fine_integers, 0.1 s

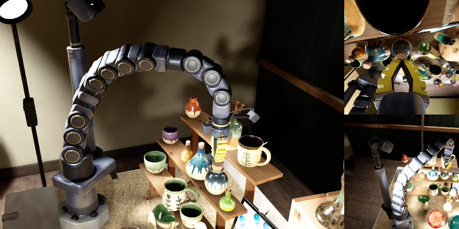R 430 82 335, -1 -1 -100, 63 -78 0, 0. Camera 703 -702 864, -42 79 -45, 89 47 0
42961,8183,33490,29583,10458,-169,0

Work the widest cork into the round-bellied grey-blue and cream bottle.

42012,6742,36232,29569,10480,-122,4000
